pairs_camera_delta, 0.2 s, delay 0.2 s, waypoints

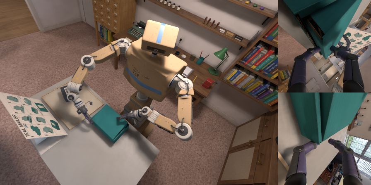R -363 227 971, 45 86 26, 58 -5 -82, 20, tips 0 -19 146, 0 18 147. L -150 191 990, -87 22 43, -42 10 -90, 24, tips 0 22 145, 0 -18 145. Base. Camera 1932, 15 -59 -79

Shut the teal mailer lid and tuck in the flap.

R: position x=-1 y=-1 z=+0 rotation rx=+0.0 ry=-0.4 rz=+0.1 grip=+1 thumb thumb_x=+0 thumb_y=+0 thumb_z=+0 index index_x=+0 index_y=-1 index_z=-1 | L: position x=+2 y=+2 z=+3 rotation rx=+16.4 ry=+17.2 rz=-11.5 grip=-19 thumb thumb_x=+0 thumb_y=-7 thumb_z=-1 index index_x=+0 index_y=+8 index_z=-2 | base forward=+0 left=+0 turn_left=+0.0
